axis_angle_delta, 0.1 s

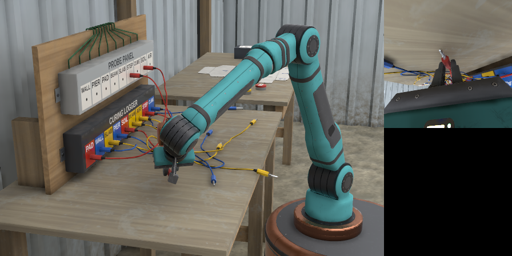R 653 403 33, 15 -68 -72, 98 22 0, 15. Camera 593 1914 637, -1 -95 -30, -100 1 -1

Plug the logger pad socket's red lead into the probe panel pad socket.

position: -0.8 3.2 -1.1; rotation: -0.01 0.01 -1.00 9.0; gripper: 0.9
